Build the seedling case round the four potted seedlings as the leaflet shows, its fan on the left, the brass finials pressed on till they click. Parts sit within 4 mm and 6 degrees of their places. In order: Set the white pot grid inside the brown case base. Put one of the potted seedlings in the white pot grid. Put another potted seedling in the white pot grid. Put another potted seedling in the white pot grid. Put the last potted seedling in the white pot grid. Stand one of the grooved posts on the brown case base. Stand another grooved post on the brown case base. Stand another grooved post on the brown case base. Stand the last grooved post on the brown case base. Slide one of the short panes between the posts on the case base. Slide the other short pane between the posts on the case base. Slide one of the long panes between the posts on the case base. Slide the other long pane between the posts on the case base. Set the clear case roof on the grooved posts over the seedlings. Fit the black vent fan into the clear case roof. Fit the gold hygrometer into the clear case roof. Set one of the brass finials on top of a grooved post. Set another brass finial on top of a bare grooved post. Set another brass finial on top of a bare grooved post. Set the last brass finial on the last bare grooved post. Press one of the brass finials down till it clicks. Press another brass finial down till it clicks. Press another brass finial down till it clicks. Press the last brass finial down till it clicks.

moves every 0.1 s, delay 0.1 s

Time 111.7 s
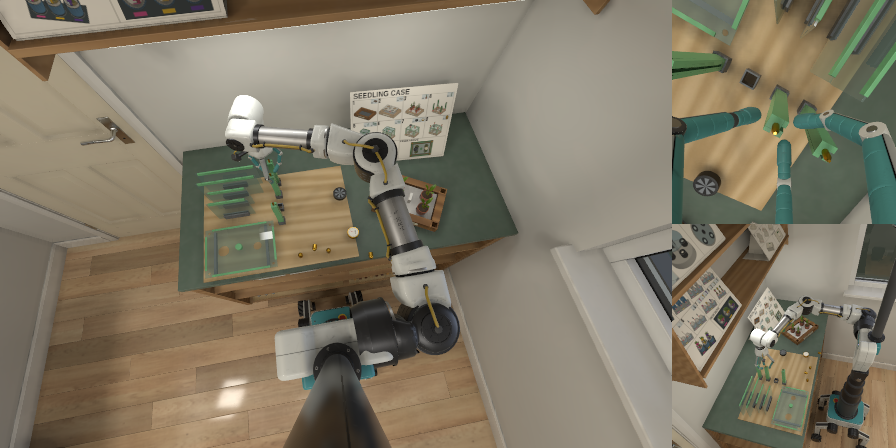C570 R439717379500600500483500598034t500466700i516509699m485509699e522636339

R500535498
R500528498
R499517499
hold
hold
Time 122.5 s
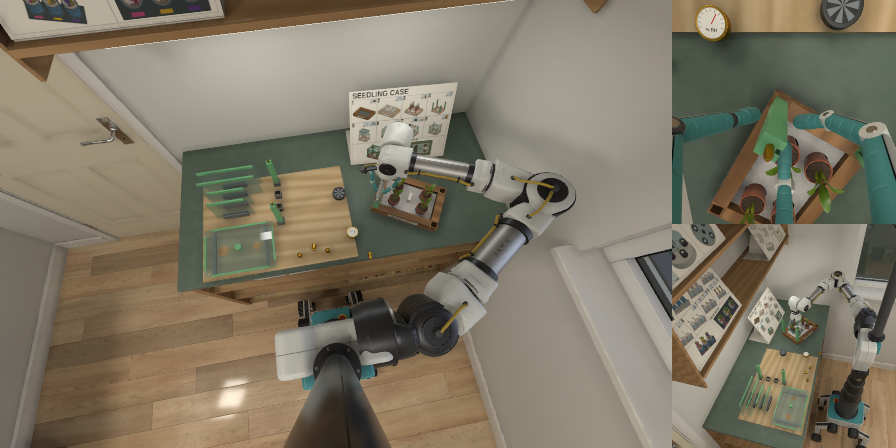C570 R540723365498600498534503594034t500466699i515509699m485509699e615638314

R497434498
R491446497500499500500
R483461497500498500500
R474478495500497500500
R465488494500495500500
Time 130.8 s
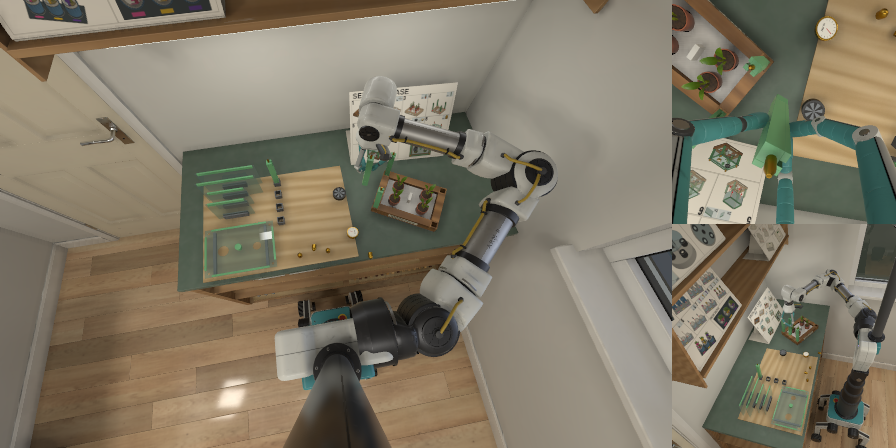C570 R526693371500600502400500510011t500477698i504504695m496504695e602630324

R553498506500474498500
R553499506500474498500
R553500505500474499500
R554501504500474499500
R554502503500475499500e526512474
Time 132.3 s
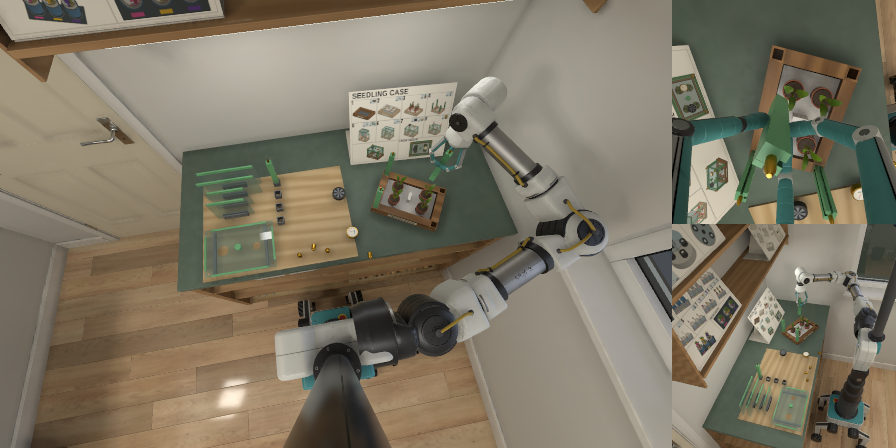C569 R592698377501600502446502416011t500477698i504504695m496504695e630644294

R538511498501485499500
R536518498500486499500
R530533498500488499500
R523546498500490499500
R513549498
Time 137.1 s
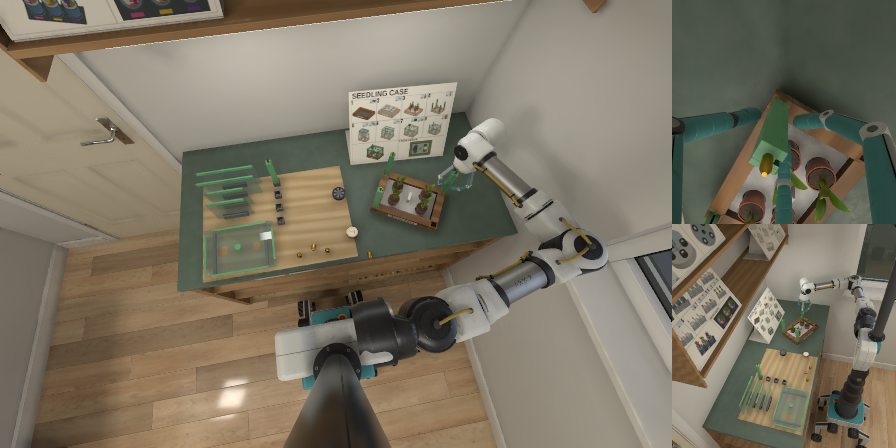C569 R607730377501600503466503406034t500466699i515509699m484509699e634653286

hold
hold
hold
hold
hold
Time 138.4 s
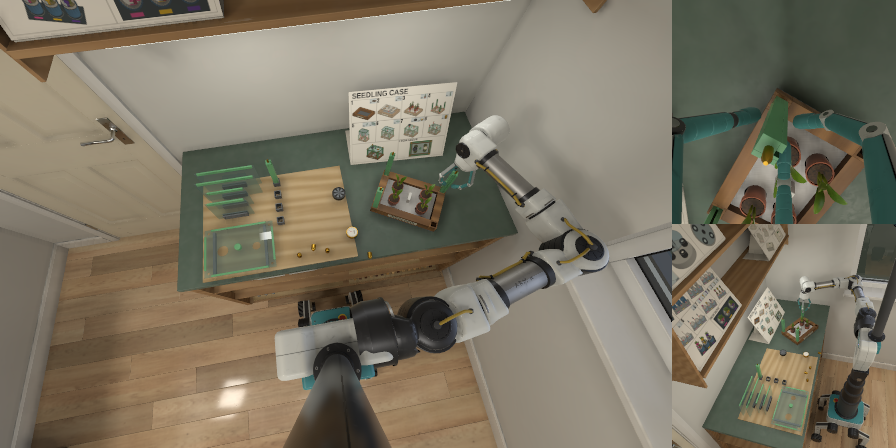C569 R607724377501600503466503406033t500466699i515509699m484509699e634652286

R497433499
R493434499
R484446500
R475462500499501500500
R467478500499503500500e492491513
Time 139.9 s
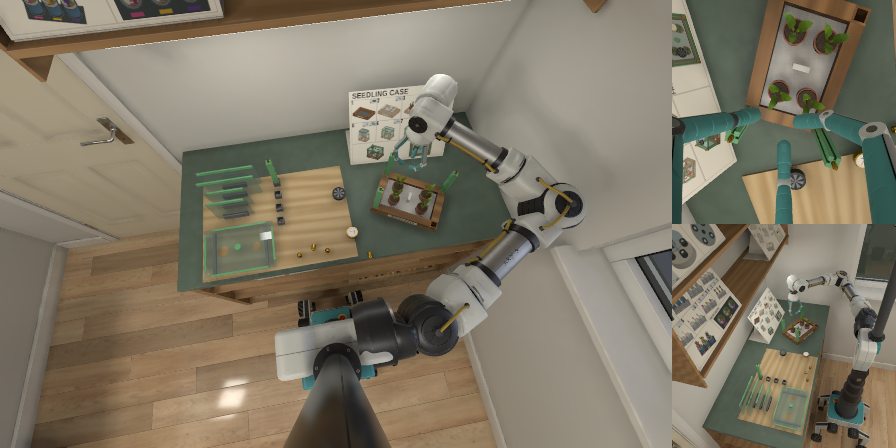C570 R558698379501600502442502418033t500466699i515509699m484509699e619640309

R426498503500514501500
R426498503500514501500
R426498502500514501500e455489533
R426497502500514501500
R426497503500514501500
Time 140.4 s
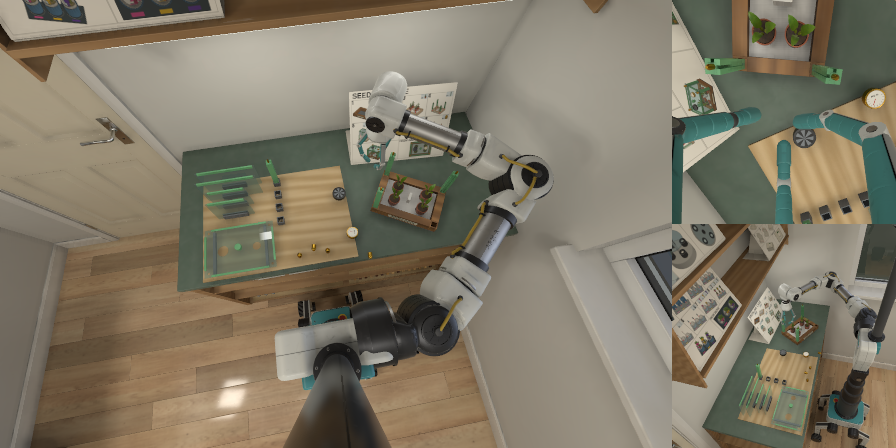C570 R529698381501600501427502431033t500466699i515509699m484509699e603635324

R426498503500514501500
R426498503500514501500
R426498503500514501500e442492523
R426498503500514500500
R426498503500514500500
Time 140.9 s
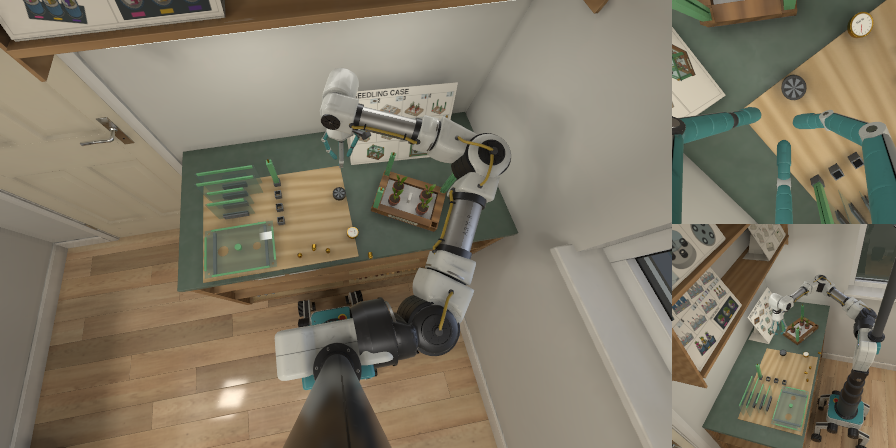C570 R500697382501600501415501447033t500466699i515509699m484509699e581632335

R426498503500514500500
R427498503500514501500e435499511
R427498502501514501500e433497507
R427498502501514501500e429499504
R427498502501514501500e427501500
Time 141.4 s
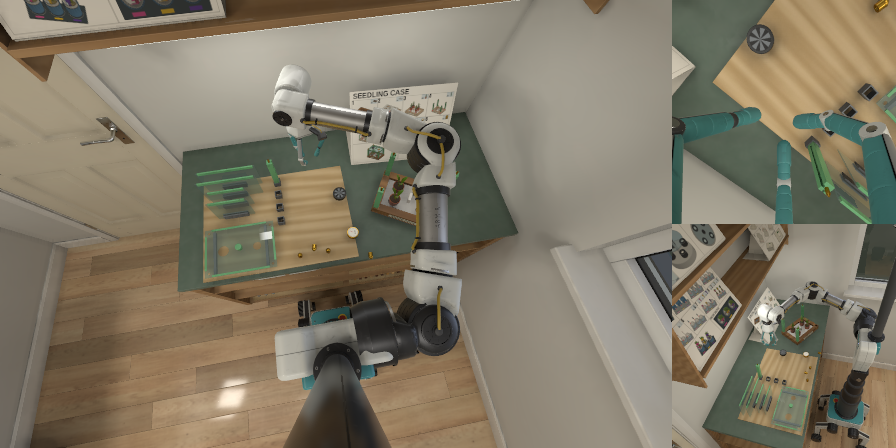C570 R471697384501600500407501464033t500466699i515509699m484509699e554630341

R429498502500512501500e427502495
R433498502500511501500
R444498502501508500500
R455501502501506500500
R463509505
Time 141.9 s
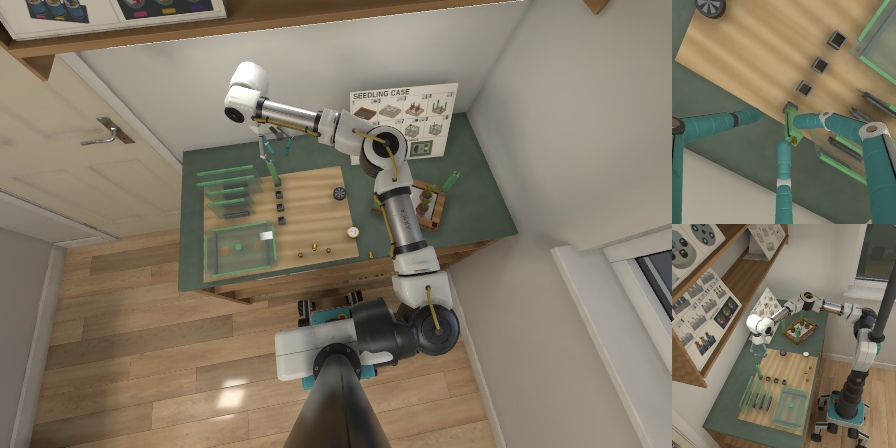C570 R445697386501600500402501479033t500466699i515509699m484509699e526630339

R468518509501502501500
R476525512
R485528512500501500500
R493520508
R498511504
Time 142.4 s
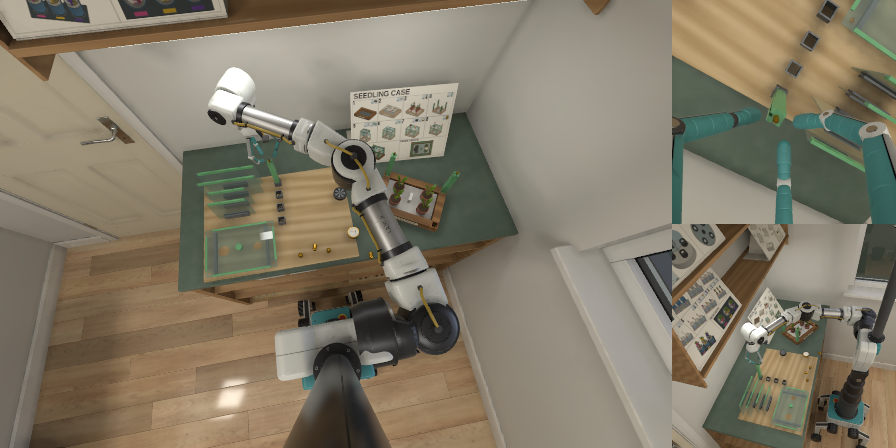C570 R435706390500600499402500482033t500466699i515509699m484509699e508638334

R500503500501500500500
hold
hold
hold
R499509499
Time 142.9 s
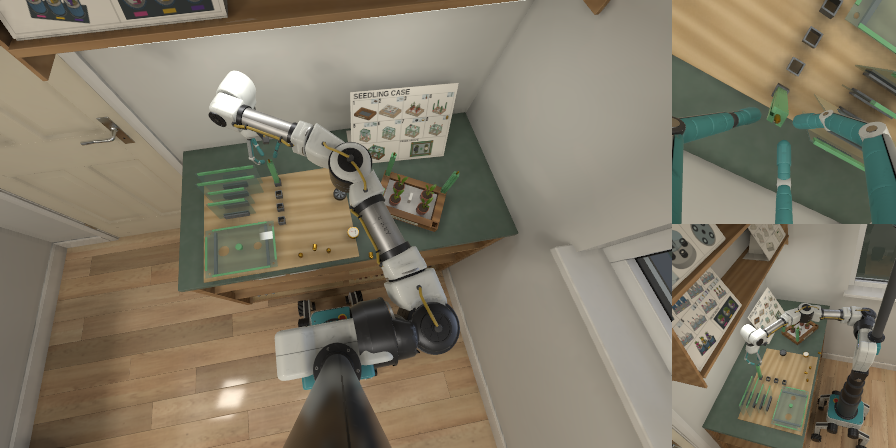C570 R435707391500600500402500482033t500466699i515509699m484509699e508638334

R499520500
R499532500e499517501
R499538500e501518503
R499541498500500501500e502519503
R500540498e500522503
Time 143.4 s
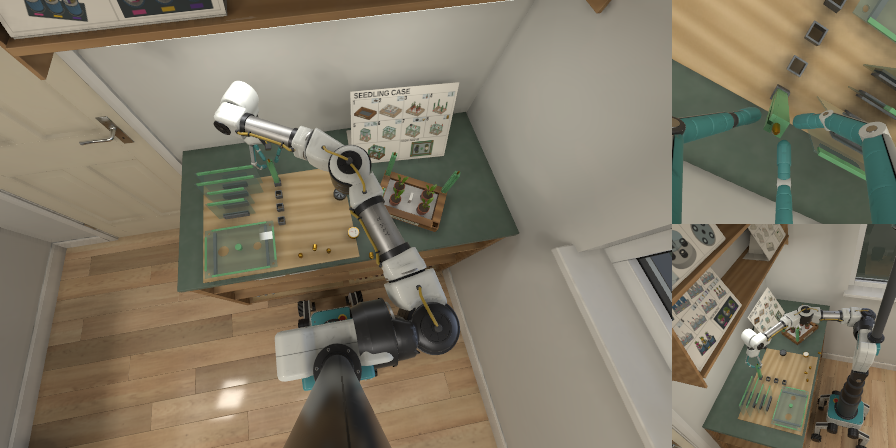C570 R435715390500600500402500482033t500466699i515509699m484509699e508641334

R500533499
R499528497
R499518498
hold
hold
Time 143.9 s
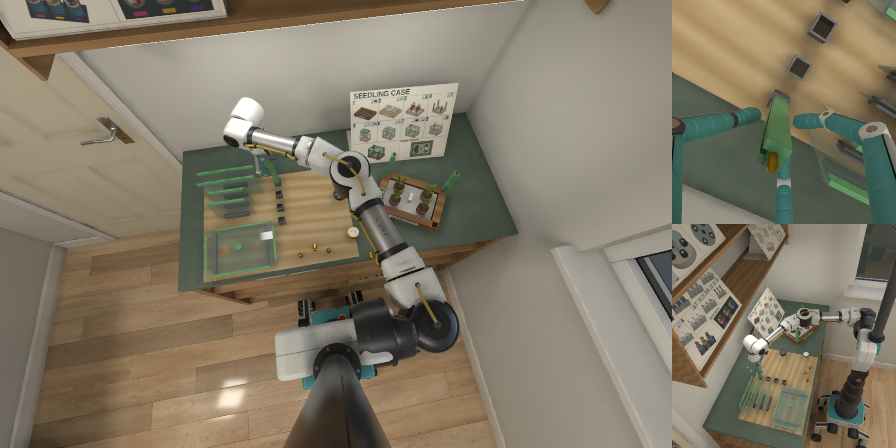C570 R434729391500600500402500482033t500466699i515509699m484509699e509649336

hold
Rt500509500i490495499m508495500
Rt500512499i485492494m515491494
Rt500518496i485491494m515491494
Rt500517495i486491493m515492493
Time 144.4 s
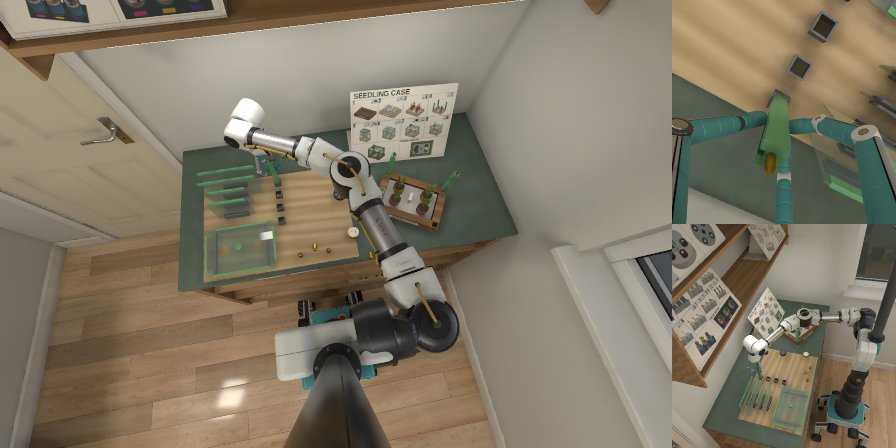C570 R434729391500600500402499482012t500475699i504504696m495504696e509650336

Rt500517495i487490493m514491493
Rt500517495m513490493
Rt500517495
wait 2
R500491498
R500482498
R500472497
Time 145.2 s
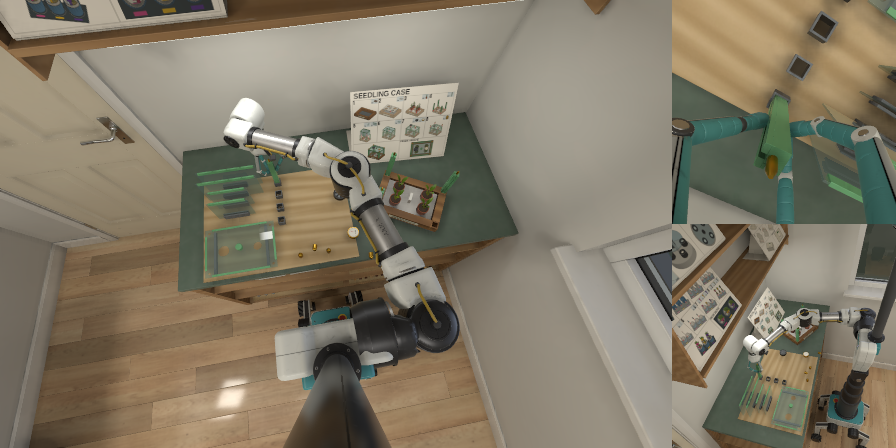C570 R434728391500600500402500482011t500477698i504504696m495505696e509649336

R501465495
R506459487
R512455479500499500500e526470507
R520464476500498499500
R527476476500497500500
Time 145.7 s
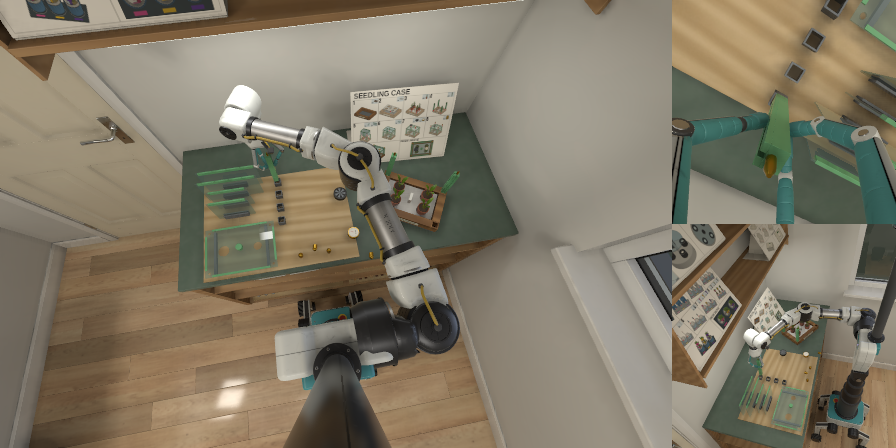C570 R438712386500600501402500481011t500477698i504504696m495505696e517639338

R535489476500496500500
R543495476500494500500
R553497473500491499500
R560497470499489499500e571494505
R566497468499487499500e573492501
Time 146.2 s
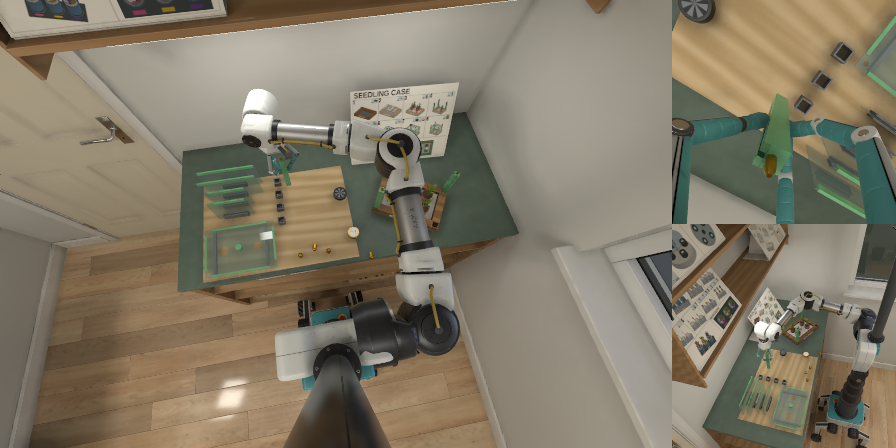C570 R453709378500600501403500474011t500477698i504504696m495505696e536635341

R568498468499486500500
R569498468499486499500
R569499469499486499500
R569498470500486499500
R569498471500486499500e570501479
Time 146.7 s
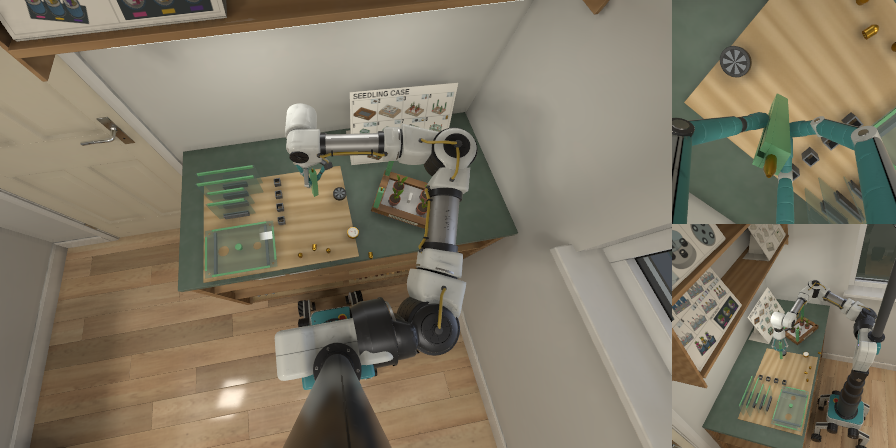C570 R483710365500600501411500454011t500477698i504504696m495505696e571634339

R570498472500486499500e570502474
R570498474499486499500e568503470
R570498475499486499500e567507466
R571498476499486499500e566508461
R571498476500485499500
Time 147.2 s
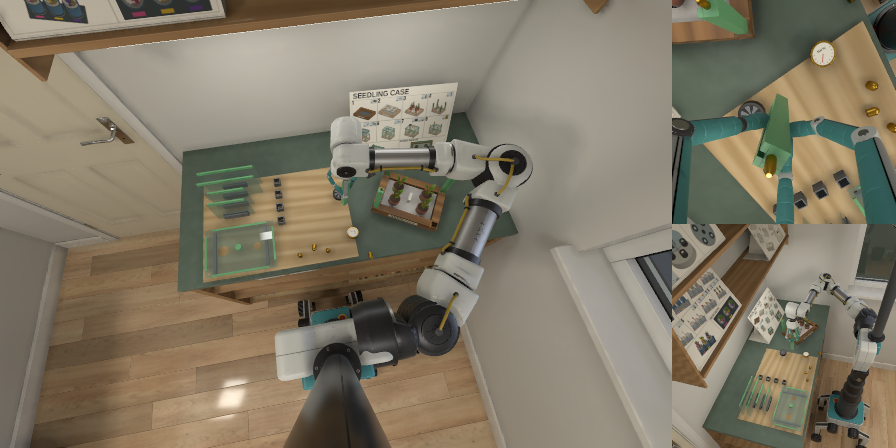C570 R508709356500600501420500439011t500477698i504504696m495505696e593634330

R571497477500485499500
R571497479500486499500
R572497480500486499500
R572498481500486499500
R573498482500486499500
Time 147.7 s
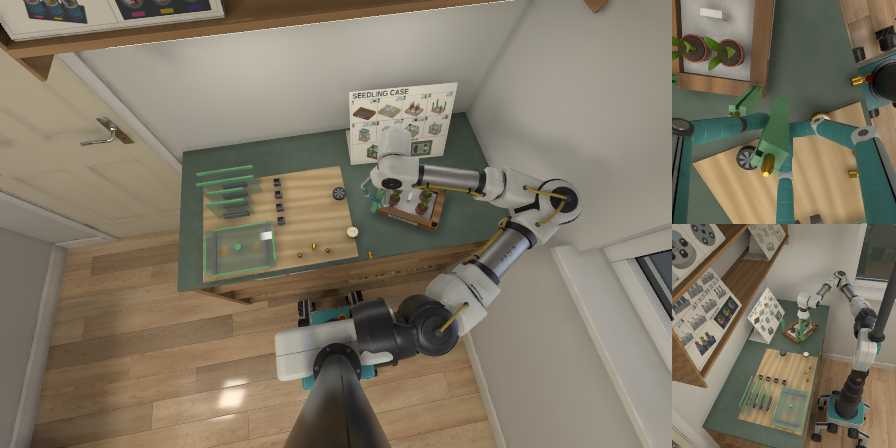C569 R540708348499600502436501423011t500477698i504504696m495505696e622641306

R573498483500486498500
R562498486500488498500
R540498490
R518498495500496499500
hold
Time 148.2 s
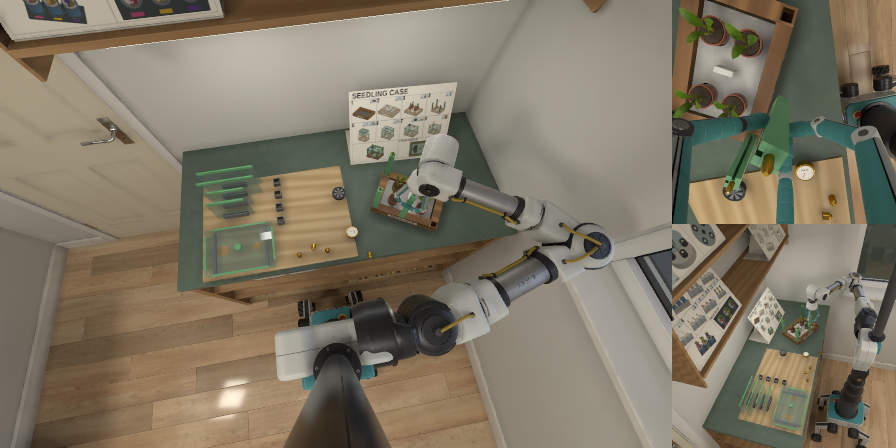C569 R561708344500600502447502415011t500477698i504504696m495505696e633647289

hold
hold
R509500497500499500500
R521501495500498500500
R537502493501496499500
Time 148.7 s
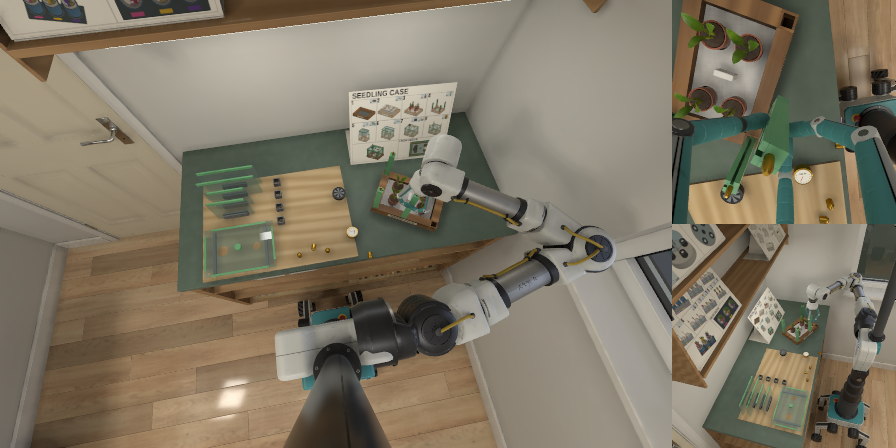C569 R563708343500600502448502414011t500477698i504504696m495505696e634647287

R550503491501493499500
R558504491501491499500
R560505490501490498500
R553504491501491498500
R543504492501493498500
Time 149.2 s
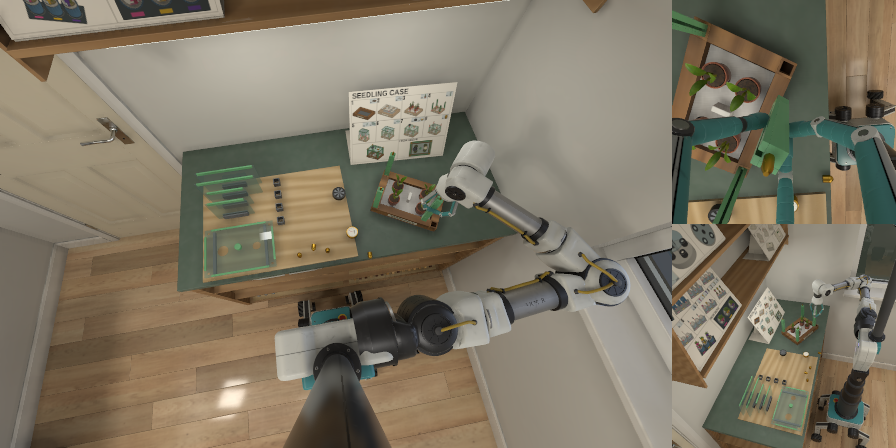C569 R586710341501600503459503409011t500477698i504504696m495505696e640653267

R529509494500495499500
R517515496500496499500
R507521498
R502523499
R499518499
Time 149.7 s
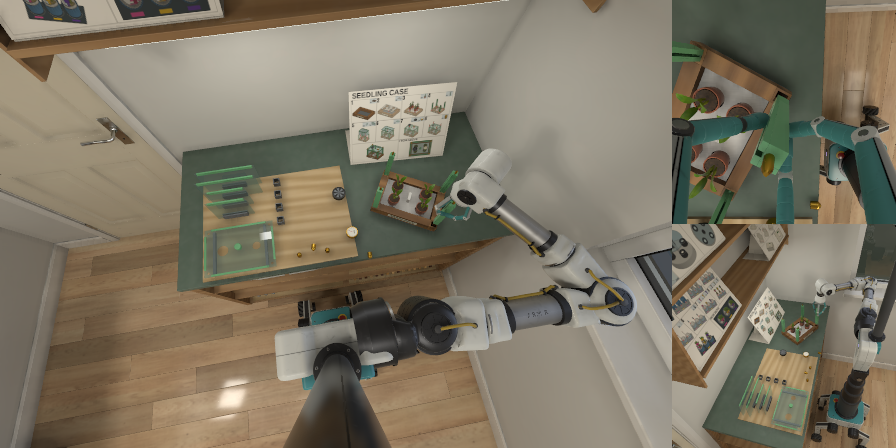C569 R594716340502600503463503407011t500477698i504504696m495505696e641654261

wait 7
R499498499
hold
hold
R499499499
R499501500
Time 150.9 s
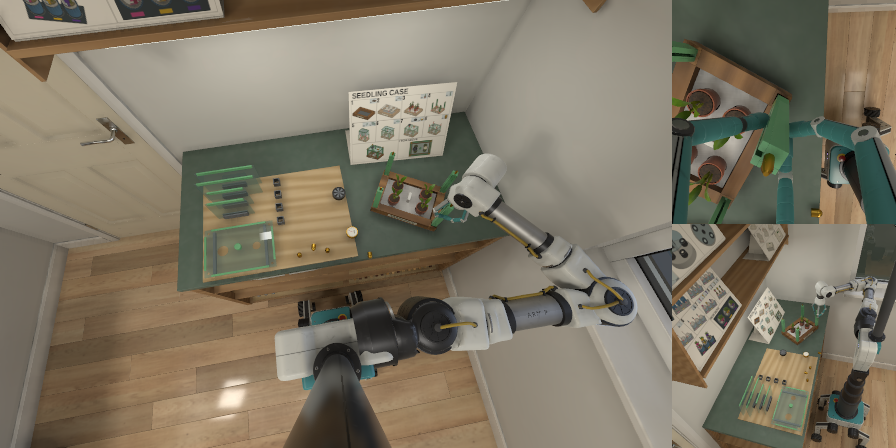C569 R594720340502600503464504407011t500477698i504504696m495505696e641655260

R499502500
hold
R499501500
R499502499
R499504499
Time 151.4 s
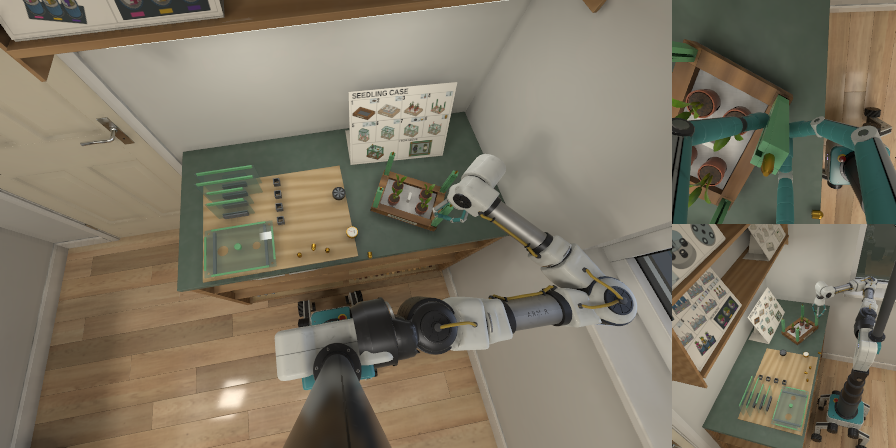C569 R594721340502600503464504407011t500477698i504504696m495505696e641655261

R499506499
R499506498
R499506498
R499506499
R499506499
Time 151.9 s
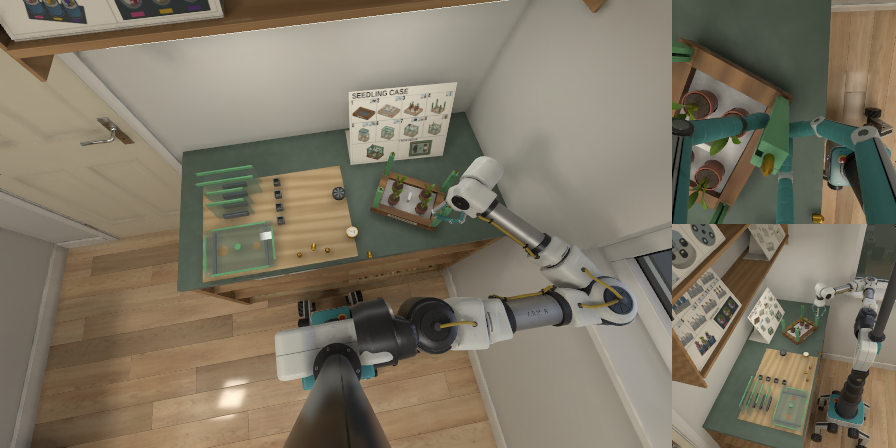C569 R594723340502600503464504407011t500477698i504504696m495505696e641655260

R499506499
R499505499
R499505499e499503497
R499506499e499503497
R499506499e500503497
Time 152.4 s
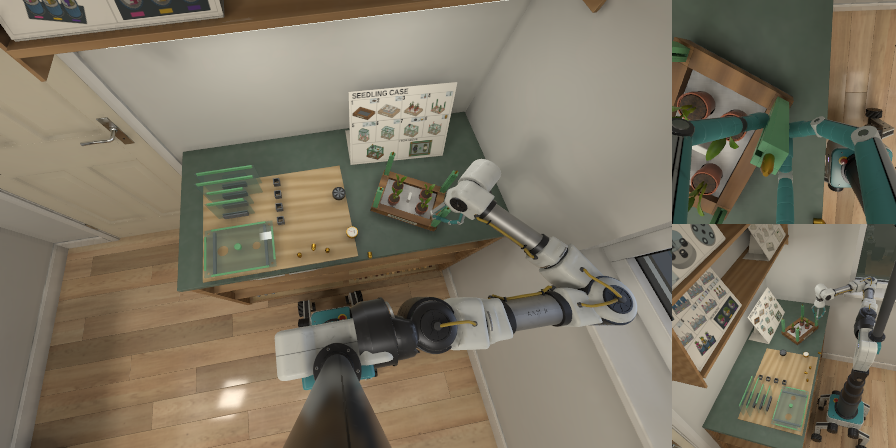C569 R594726340502600503464504407011t500477698i504504696m495505696e641655260

R499506499e500502497
R499506498
R499506499
R499504499
R499502499
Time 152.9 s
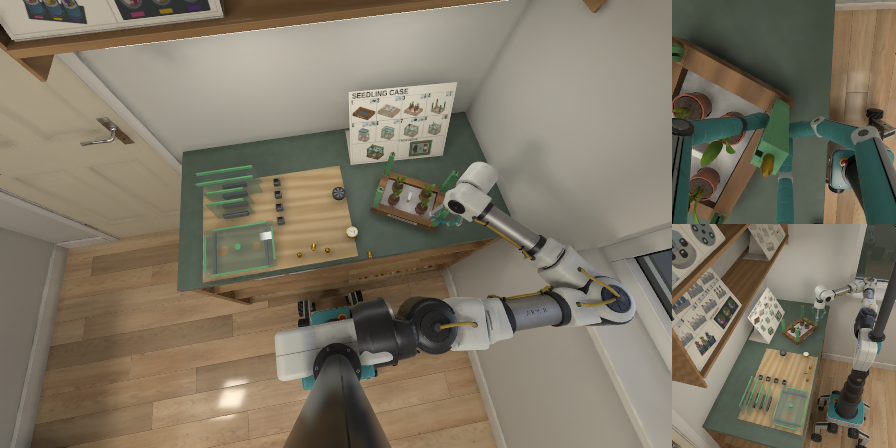C569 R594729340502600503464504407011t500477698i504504696m495505696e641655260

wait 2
Rt500489500i512505504m489504503
hold
Rt500489500i516506505m489504503
Rt500495501i508503502m494503502
Rt500500501i501500500m499501501
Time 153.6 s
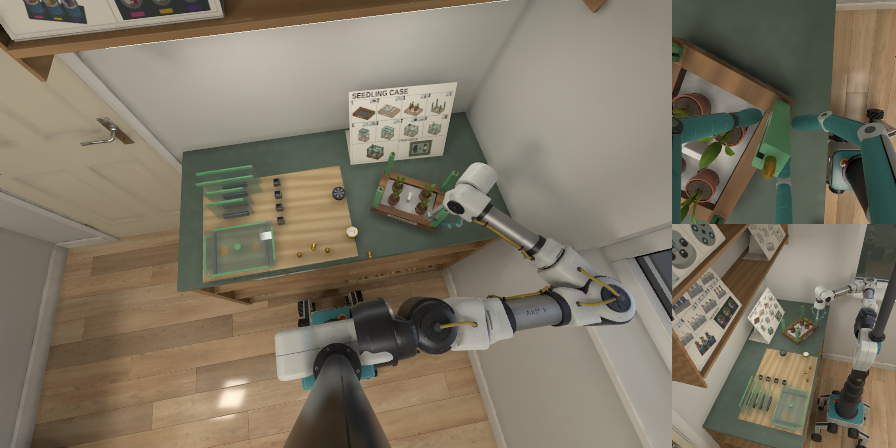C569 R594730340502600503464504407033t500467698i515509700m485508699e641656260

Ri497499499
Rt500502501
hold
hold
hold
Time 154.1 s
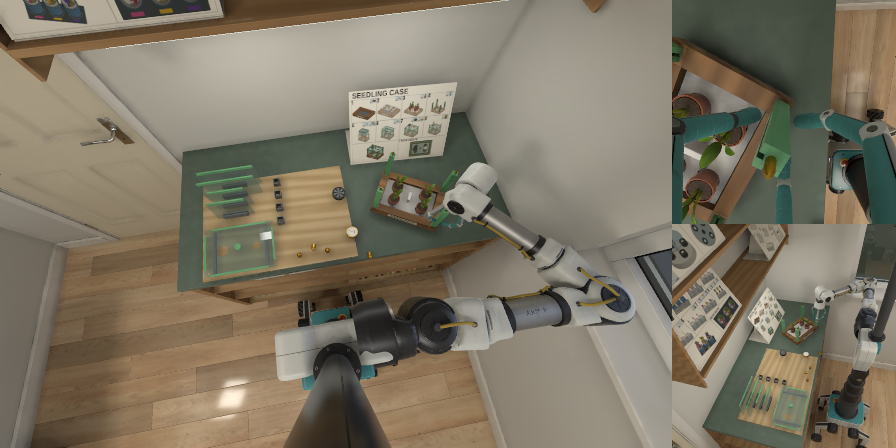C569 R594730340502600503464504407034t500467699i516509699m484509700e641655260

hold
hold
R499491499
R499483499
R499476499
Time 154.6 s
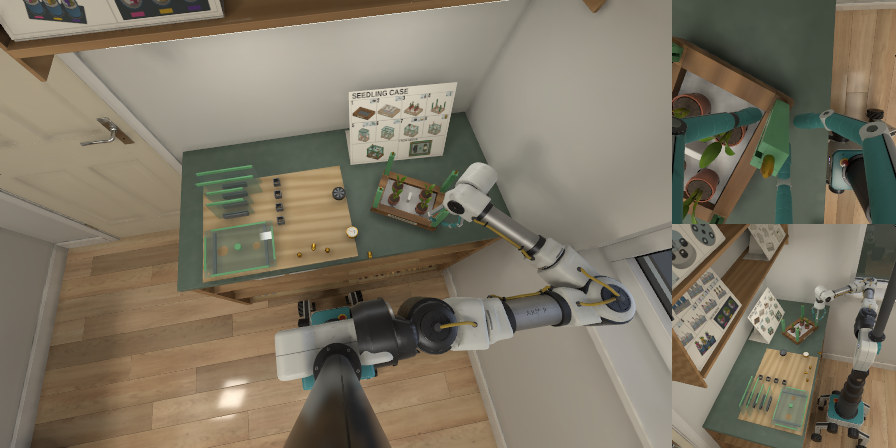C569 R594729340502600503464504407034t500467699i516509699m484509700e641655260

R499473498
R499470498
R499465498
R499455499
R499446499
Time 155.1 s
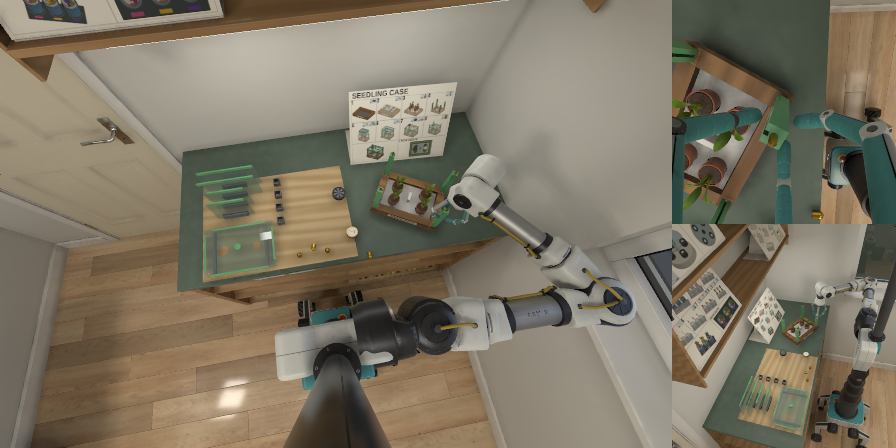C569 R594719340502600503464504407034t500467699i516509699m484509700e641655260

R499447499
R499455499t500499500
R499471499
hold
hold
